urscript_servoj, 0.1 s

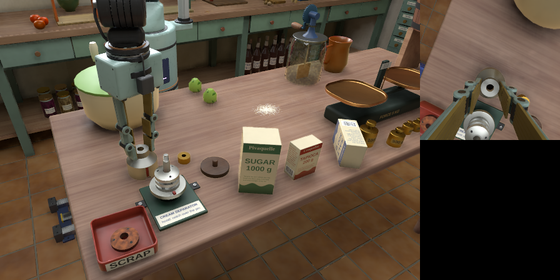R joints 20 44 101 0 36 -38, 770 -275 83, -1 0 -100, -31 95 0, 42. Torso joints 149. Camera 1420 -435 555, -72 40 -57, 48 88 2
servoj([0.3529, 0.7617, 1.7560, -0.0082, 0.6310, -0.6603])
rq_move(195)
set_torso([0.149])

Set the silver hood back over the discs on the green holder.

rq_move(246)
